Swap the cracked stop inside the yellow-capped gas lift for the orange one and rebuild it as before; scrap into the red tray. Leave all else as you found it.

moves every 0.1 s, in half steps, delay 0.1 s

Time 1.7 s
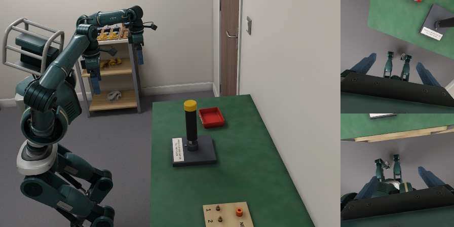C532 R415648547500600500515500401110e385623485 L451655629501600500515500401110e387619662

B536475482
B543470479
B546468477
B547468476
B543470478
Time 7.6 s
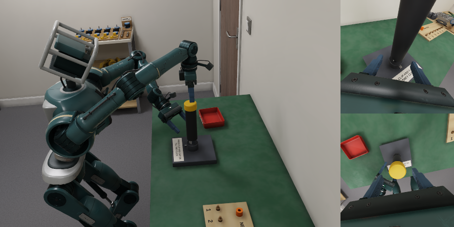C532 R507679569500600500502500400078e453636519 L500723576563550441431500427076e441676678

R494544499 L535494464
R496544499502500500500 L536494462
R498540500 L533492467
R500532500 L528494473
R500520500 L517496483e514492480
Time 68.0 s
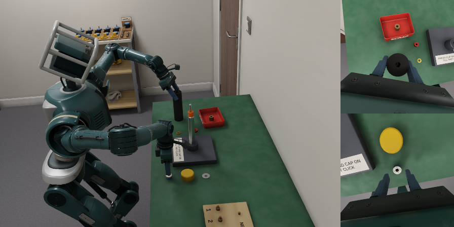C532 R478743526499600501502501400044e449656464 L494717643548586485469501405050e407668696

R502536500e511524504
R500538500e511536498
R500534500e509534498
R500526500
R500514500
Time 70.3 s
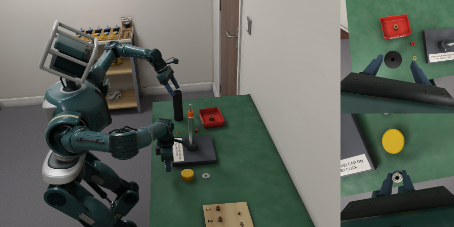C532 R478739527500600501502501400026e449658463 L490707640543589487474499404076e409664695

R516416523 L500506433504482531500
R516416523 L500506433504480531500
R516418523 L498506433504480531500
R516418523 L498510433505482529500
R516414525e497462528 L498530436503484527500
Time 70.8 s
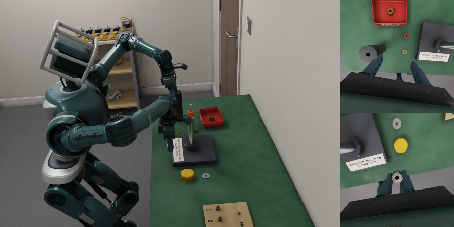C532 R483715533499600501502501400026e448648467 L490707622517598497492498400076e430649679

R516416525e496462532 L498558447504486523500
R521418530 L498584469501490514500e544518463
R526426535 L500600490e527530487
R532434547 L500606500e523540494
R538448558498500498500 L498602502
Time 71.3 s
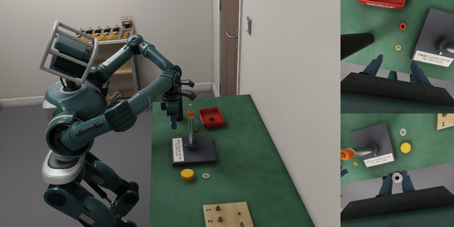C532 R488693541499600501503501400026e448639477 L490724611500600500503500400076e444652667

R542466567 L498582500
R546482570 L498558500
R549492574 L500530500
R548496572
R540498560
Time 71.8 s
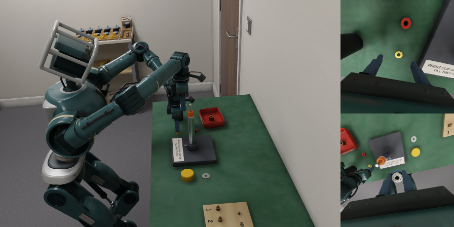C532 R499685559499600500503500400026e455638499 L490744611501600500503500400076e448660666

R530500544
R518500524 L500500500
hold
R500500500
R500500500
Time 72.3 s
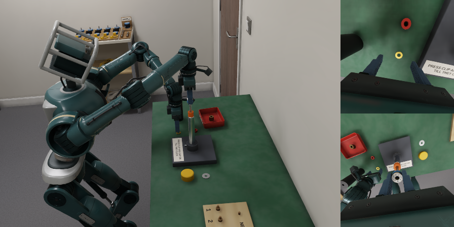C532 R505685569499600500503500400026e457642513 L490744611501600500503500400076e448660666

hold
R500502500 L500500500500500500460
R500508500 L500500500500500500460
R500514500 L500500500500500500460
R500516500 L500500500500500500466
R500512498
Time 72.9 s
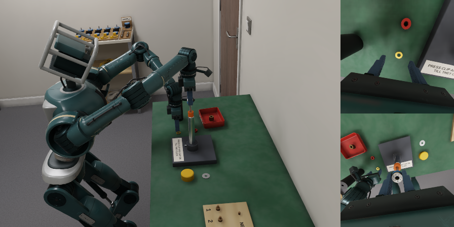C532 R505686570499600500503501400026e457642512 L490744611501600500503500400058e448660666

R500506498
R500504500
hold
hold
R500510500 L503516496
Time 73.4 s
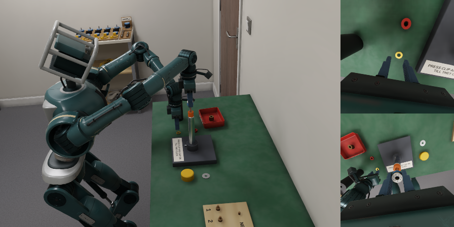C532 R506688569499600501503501400026e458643512 L490744611501600500503500400033e448660666

R500522500 L505534495
R500530500e503504496 L505536495
R500530500 L505528497
R500526500 L502522498
R500526500 L500518500
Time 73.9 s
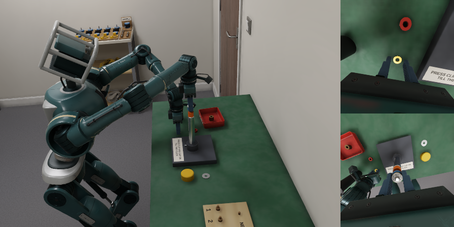C532 R506694569499600500503500400026e458644511 L491751610501600500503500400033e450664665

R500516500 L500510500
hold
hold
R500502500500500500516 L500500500500500500467
hold
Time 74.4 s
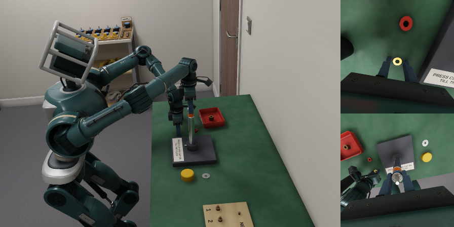C532 R506697569500600501503501400026e459645510 L491753610501600500503500400033e451665664

hold
hold
hold
hold
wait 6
R500486500 L500486500
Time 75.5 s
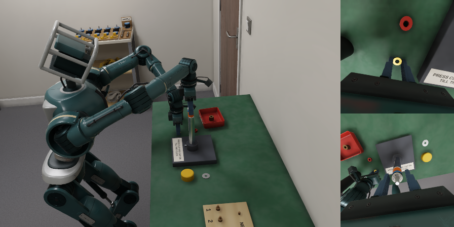C532 R506697569500600501503501400042e459645510 L491753610501600500503500400022e451665664

R500462500 L500464500e494478501
R502446490 L502442498e489466502
R507442473 L503424494
R514458446 L504412489
R522480417 L505406485
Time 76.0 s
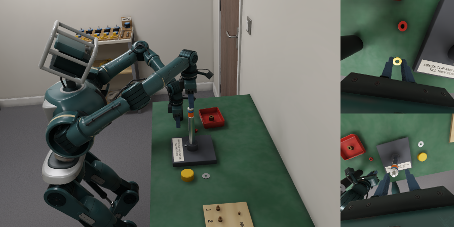C532 R507686565500600501503501400042e457642510 L491739609501600500503500400022e448659665

R527500399 L508400481
R527514397 L508402479e491456482
R524532407 L510404481e492456480
R521554419 L508402481e493462480
R518578438 L508402479e494464477
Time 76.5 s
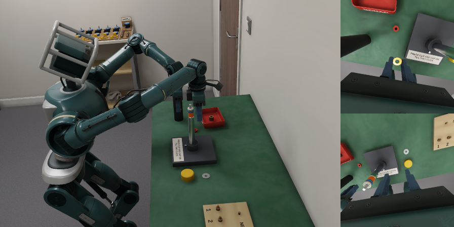C532 R514689540500600501503501400042e457643493 L493712604501600500503500400022e446648662

R512594457498500502500e507534465 L510404478e496464469
R507600473e507536475 L515412466e504466456
R506604479500500500500e508540477 L520420449
R506606481e510544479 L525440429
R506604481e509544483 L532462416
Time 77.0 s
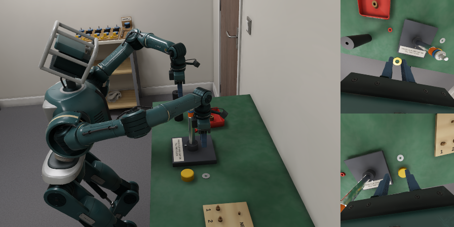C532 R517715530499600500503500400042e458653483 L497688594501600500503500400022e446638652

R503604482e512546490 L535482411
R503602484e509544494 L533494411
R504588489 L529500422
R501568492 L522502439
R500542498 L513500464
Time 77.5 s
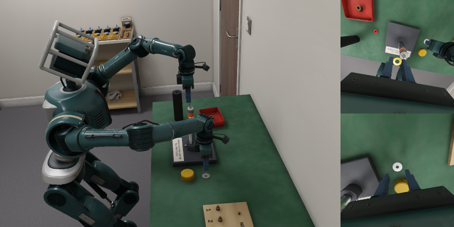C532 R518741526499600500502500400042e461665481 L505684571500600500503500400022e453639627

R500516500 L505500487
hold
hold
L502508500
L502514500
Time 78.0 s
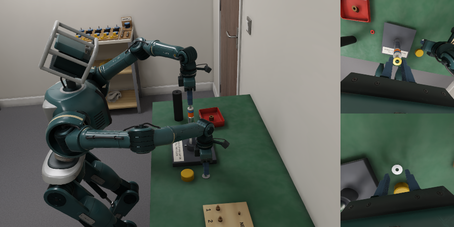C532 R518745526500600500502500400042e462668481 L506684568501600500503500400022e454640622

L500516500
L500512500
L500508500
hold
hold
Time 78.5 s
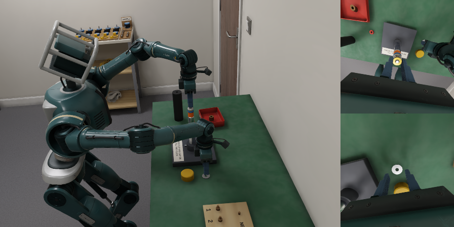C532 R518745526500600500502500400042e462668481 L506687568501600500503500400022e455641623

hold
L500508500
L500514500
L500518500
L500516500
L500510500
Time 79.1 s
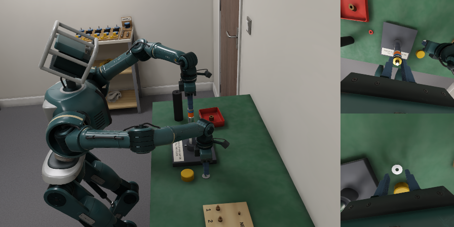C532 R518745526500600500502500400042e462668481 L506690568501600500503500400022e455642623

hold
hold
L500502500500500500540
L500500500500500500540
L500500502500500500540
L500498502500500500540
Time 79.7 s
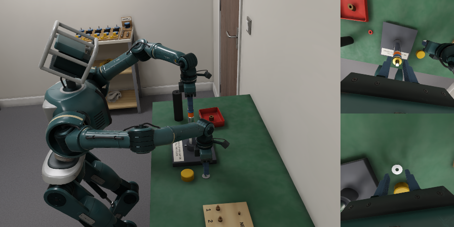C532 R518745526500600500502500400042e462668481 L506691568501600500503500400036e456642624

L500498500
L500494500
L500474500
L499454508500502498500
R500500500 L489464539500506492500
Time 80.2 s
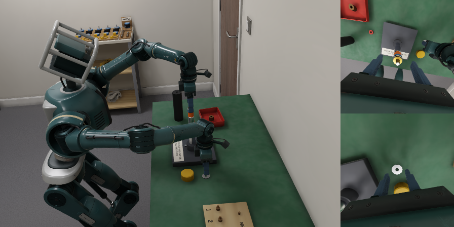C532 R518745526500600500502500400042e462668481 L506689569501600500503500400076e455641624

L480488574497510483500e469470598
L476506595496512479500e459476622
L471514600496514479500e452490627
L469518598498514479500
L471518598498514479500
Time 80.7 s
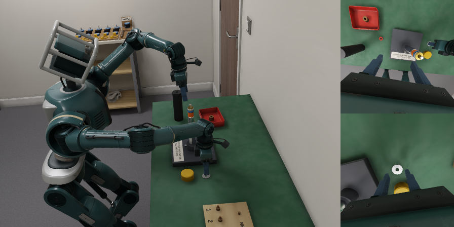C532 R518745526500600500502500400042e462668481 L501685588516599497493498400076e446636648

L471518598498516479500
L469518598496514479500e427534606
L472518596496514479500e420544599
L472518596498514479500e416558592
L473520599498512479500e411570583
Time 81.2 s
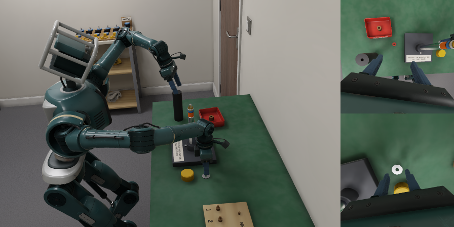C532 R518745526500600500502500400042e462668481 L493690614536593490479498402076e427644678

L476526597497512481500
L481540590498508487500
L486552583499504494500
L494548562500502498500
L498540544
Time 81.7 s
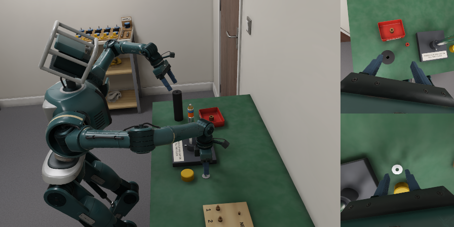C532 R518745526500600500502500400042e462668481 L487699639548587485470500405076e405665696

L500522522
L499506506
L500500500
L500500500
L502502500
L509516498
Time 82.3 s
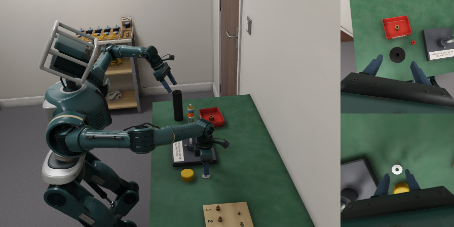C532 R518745526500600500502500400042e462668481 L487705645548587485470500405076e401670697

L515532495
L520540494
L522542494
L520540494
L517534495
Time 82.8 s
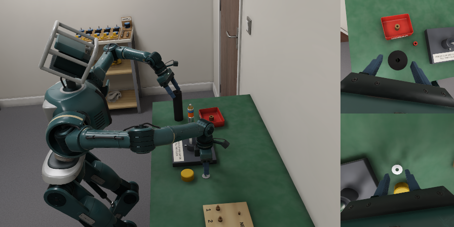C532 R518745526500600500502500400042e462668481 L492714644547587485470500405076e404669697

L511518498500500498500
hold
L498500500
hold
L500500500500500500460
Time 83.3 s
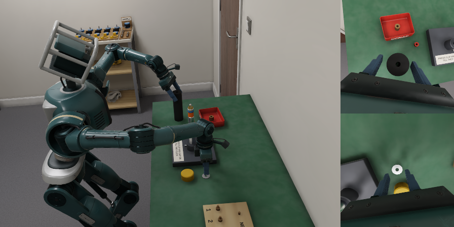C532 R518745526500600500502500400042e462668481 L493717643548586485470500405076e406669696

L500500500500500500460
L500500500500500500460
L500500500500500500460
L500500500500500500460
L500500500500500500490
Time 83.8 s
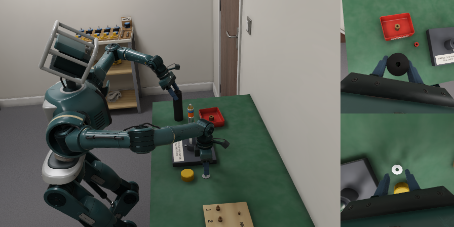C532 R518745526500600500502500400042e462668481 L493717643548586485470500405050e406669696

L500496500500500500490e500492498
L500474500500500500490e498484498
L503446496e503482496
L505420485
L506408471500502498500
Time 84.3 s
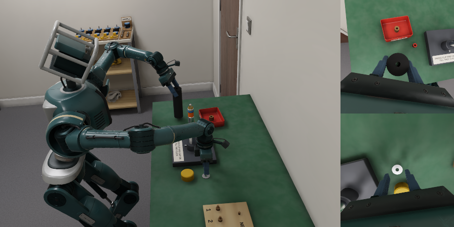C532 R518745526500600500502500400042e462668481 L494710643548587485470500405050e407667696

L509402453
R500500500 L511406441500504500500
L514410437498504500500e537440466
L514408437498504498500e536440462
L513410439500504498500e534442458
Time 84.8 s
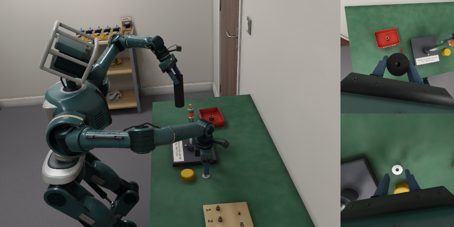C532 R518745526499600500502500400042e462668481 L496685629547587483467499406050e416654689

L514410437500504498500e533442453
L514408436500504498500e530442449
L512410437500504498500e528446446
L512408437500506498500e525448442
L512412435
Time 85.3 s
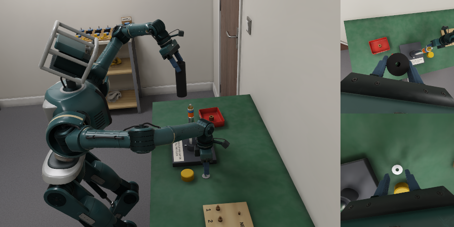C532 R518745526500600500502500400042e462668481 L499661612546587482463500407050e425638676

L516420426498504498500
L518432414
L518454404500502498500
L519472398e529470412
L519488398e526478413
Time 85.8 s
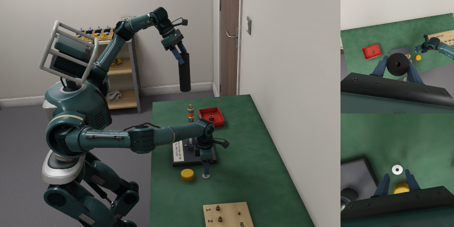C532 R518745526500600500502500400042e462668481 L504644589546587480460500408050e433627655

L518494402e524486415
L515498419e520494428
L511498443e514498450
L505498472e505500472
hold
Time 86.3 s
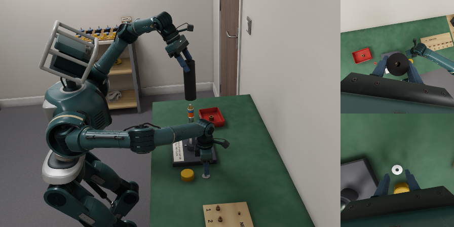C532 R518745526500600500502500400042e462668481 L508644568546587480460500408050e440624635

L500496502
hold
L498500500
L498520500
L498542502
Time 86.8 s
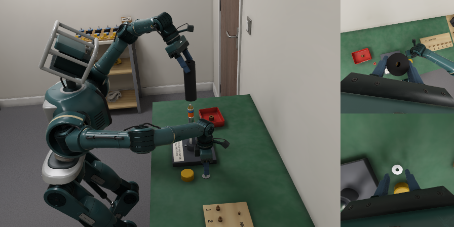C532 R518745526500600500502500400042e462668481 L508644567546586480460500408050e440624634

L500554502
L498554502
L498552502
L496552499
L498552500e504508513
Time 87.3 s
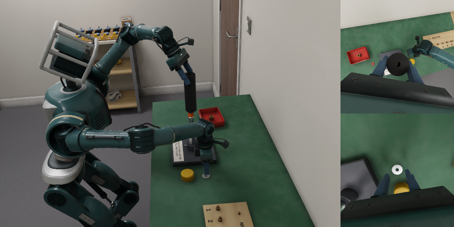C532 R518745526500600500502500400042e462668481 L508659567546586480460500408050e442627639

L500552500e504508511
L498562502e508514514
L498572502e512518512
L498578502e512518510
L498576502e513518507
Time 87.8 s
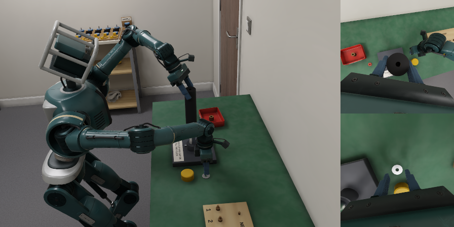C532 R518745526500600500502500400042e462668481 L508677567547586480460500408050e444631643

L498562502e511516504
L498546500e508512501
L498530500e506508501
L498522500e504506501
L498514502e502504500
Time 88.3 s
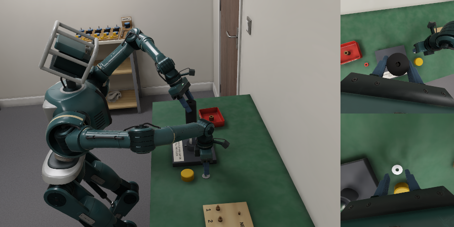C532 R518745526499600500502500400042e462668481 L508691567547586480460500408050e447635644

L498512502e502502500
Le502500500
L500502500
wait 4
L500496500
hold
hold
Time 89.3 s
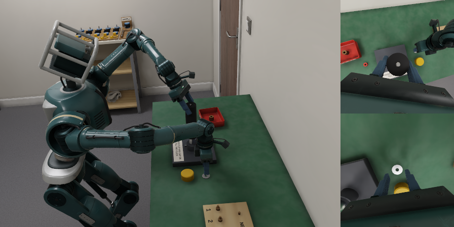C532 R518745526500600500502500400042e462668481 L508694567546586480460500408050e448636644

R500516500 L500502500
R500532500 L500508500
R500536500 L500512500
R502530500 L500512500
R500524500
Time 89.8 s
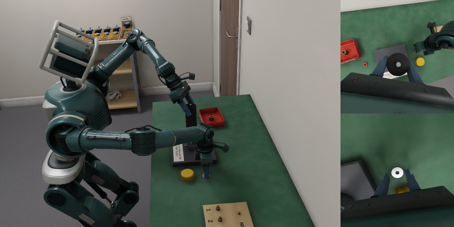C532 R518751526499600500502500400042e462670481 L508696567546586480460500408050e448636644

R500518500
L500500500
hold
hold
R500500500500500500460 L500502500500500500526
R500498500500500500460
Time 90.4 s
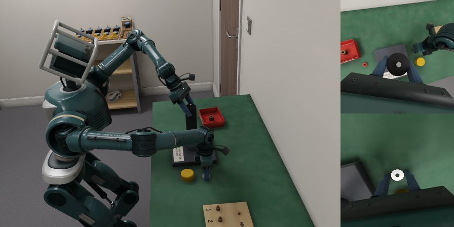C532 R518754526500600501502501400042e463672482 L508696567547586480460500408050e448637644

R500498498500500500462 L500502500
hold
hold
hold
hold
R500496500 L498496500
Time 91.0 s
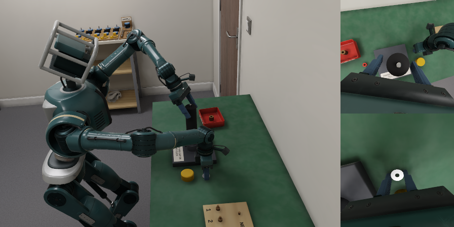C532 R518753526500600501502501400033e463672482 L508697567547586480460500408076e448637644

R500476500 L491476504
R500454502 L484454511500500502500
R499430506 L481446523501496506500
R498416510 L487450536502490513500e479482514
R495406513 L500470553505484519500
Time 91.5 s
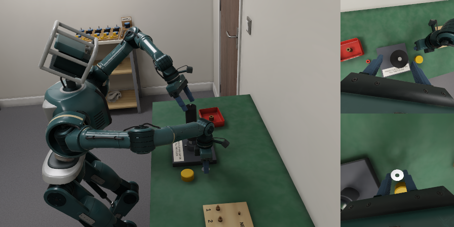C532 R518742527500600501502501400033e462668481 L505688571544588481462499407076e446634646

R495402517 L509492563505480525500
R496402520e491450515 L514504566505478527500
R496402524 L514506568507476530500
R494404521 L512506565507476528500
R494400521 L514512566507476528500
